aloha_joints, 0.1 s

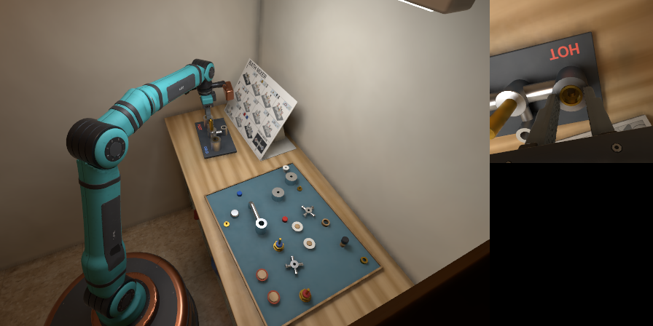R joints -24 19 81 0 81 49, 774 315 82, 0 0 -100, 43 90 0, 31. Camera 214 -563 825, 46 51 -73, 74 -67 0
[-0.417, 0.323, 1.409, 0.000, 1.409, 0.861, 0.28]

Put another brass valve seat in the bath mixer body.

[-0.413, 0.319, 1.396, 0.000, 1.428, 0.814, 0.28]
